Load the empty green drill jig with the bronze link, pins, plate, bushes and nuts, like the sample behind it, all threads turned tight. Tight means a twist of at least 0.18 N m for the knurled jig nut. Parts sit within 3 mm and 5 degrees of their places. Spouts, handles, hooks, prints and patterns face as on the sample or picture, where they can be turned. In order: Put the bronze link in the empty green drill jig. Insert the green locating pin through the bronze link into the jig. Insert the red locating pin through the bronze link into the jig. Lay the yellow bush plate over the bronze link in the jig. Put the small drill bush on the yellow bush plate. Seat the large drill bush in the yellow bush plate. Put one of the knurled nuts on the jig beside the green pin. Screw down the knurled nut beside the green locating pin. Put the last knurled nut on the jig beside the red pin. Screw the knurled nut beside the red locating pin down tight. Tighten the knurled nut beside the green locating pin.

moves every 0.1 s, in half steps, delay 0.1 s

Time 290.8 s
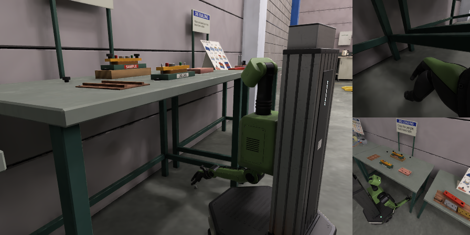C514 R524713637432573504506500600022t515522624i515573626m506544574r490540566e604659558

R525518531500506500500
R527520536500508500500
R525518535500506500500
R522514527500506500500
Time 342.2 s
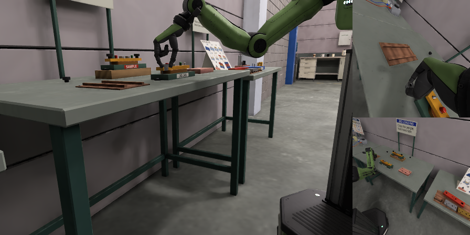C514 R490504472500600500400500494007t515531624i515562625m507544564r490542557e575489497

R523460567500522500500
R522480577500528498500
R522492583500532498500
R522496585500532500500
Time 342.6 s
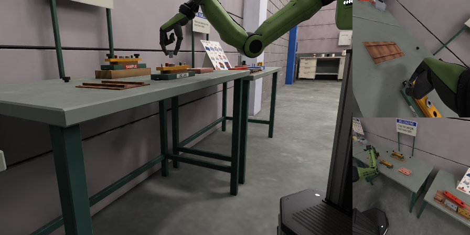C514 R495495485500600500401500511008t515531624i515562625m507545563r490542556e574489506

R522498583502532500500
R518500579500534500500
R514504575500534500500
R507510570502530498500
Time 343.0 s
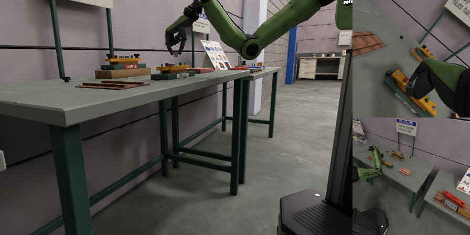C514 R499494503500600500406500535008t515531624i515562625m507545563r490542556e576491518

R503514562502526498500
R498514546500518500500
R497512530500512500500
R499506516
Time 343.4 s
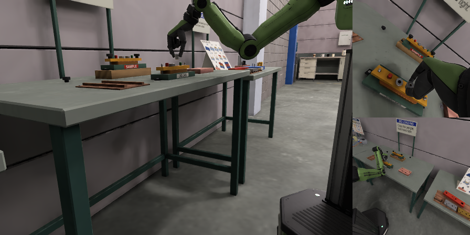C514 R500497517501600500415501553008t515531624i515562625m507545563r490542556e577490526

hold
R502500502500500500500
hold
hold
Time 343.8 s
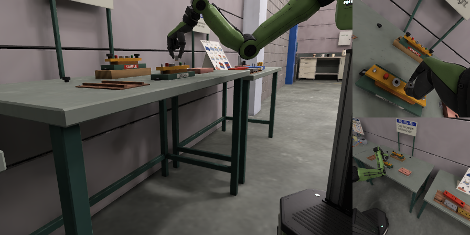C514 R500498518501600500416501555008t515531624i515562625m507545563r490542556e578490527

hold
R500504502500500500500
R500508504500502500500
R500512506
R500512506500504500500
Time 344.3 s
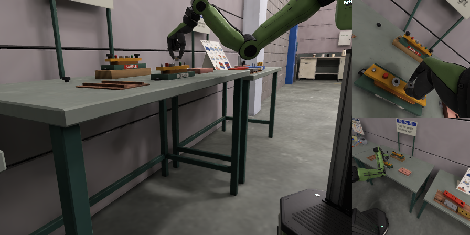C514 R500499518501600500417501555008t515531624i515562625m507545563r490542556e578491527

R500512504
R500512502
R502510502
R502508500
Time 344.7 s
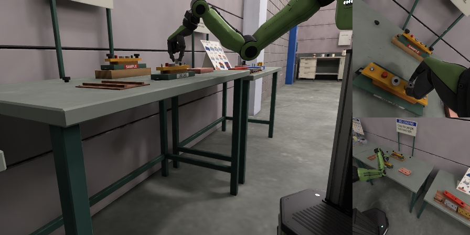C514 R500501519501600500418501557008t515531624i515562625m507545563r490542556e579491528

R500502500
hold
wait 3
R498500498
R498502498
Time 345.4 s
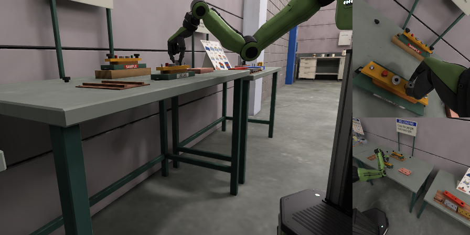C514 R500502520501600500418501557008t515531624i515562625m507545563r490542556e579492528

hold
hold
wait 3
Rt503514496m500500499r500501500
hold
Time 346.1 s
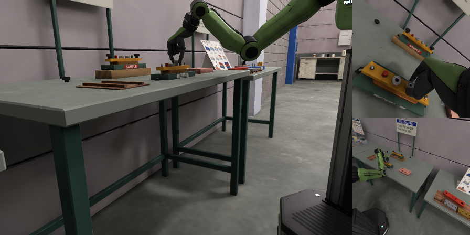C514 R499503519501600500418501557008t515531624i515562625m507545563r490542556e579492528

hold
hold
R498500498
hold
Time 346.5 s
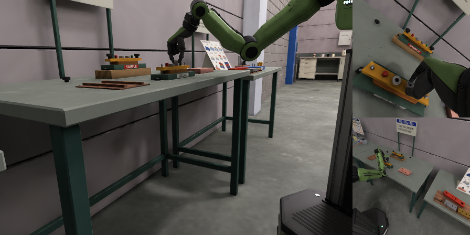C514 R499503519501600500418501557008t516531624i515562625m507545563r490543556e579492528

R500502500
hold
R500502500t500514496
R500504500
